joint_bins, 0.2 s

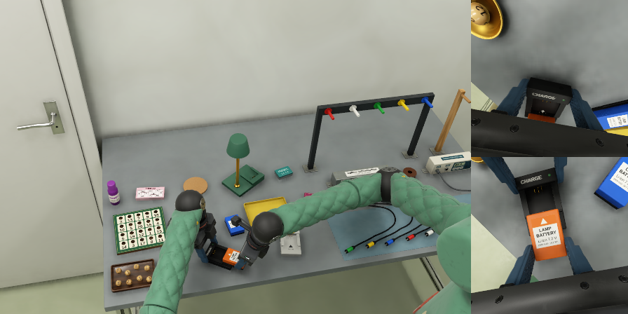R joints 55 33 -71 119 -134 91 -125, 673 -3 39, 32 13 -94, 37 -93 0, 47. L joints 62 27 -70 89 -100 99 80, 778 37 21, -26 -10 -96, 37 -93 0, 65. Torso joints 665. Camera 90 667 1341, 49 -53 -70, -72 -69 2

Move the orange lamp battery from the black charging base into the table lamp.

128 130 128 132 128 129 130 87 128 128 128 128 128 128 128 127 128
